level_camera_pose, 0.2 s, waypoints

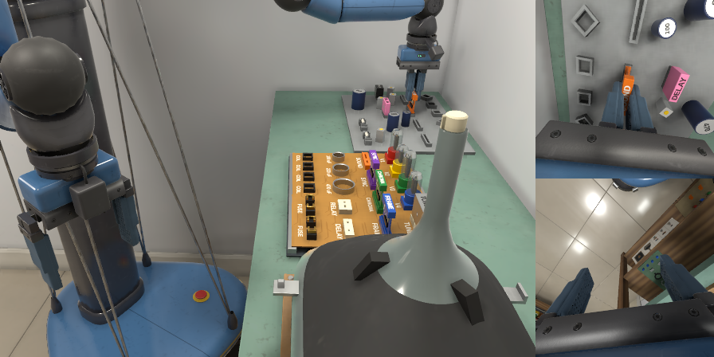R -221 360 438, 0 100 0, 66 0 75, 94. L 366 414 1121, 1 100 0, -100 1 6, 11. Base. Camera 1221, -1 51 86, 100 2 0
R445590360500600500566500575094 L591603530501600500400501506011 B500500500

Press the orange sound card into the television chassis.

L591599529501600500400501506000
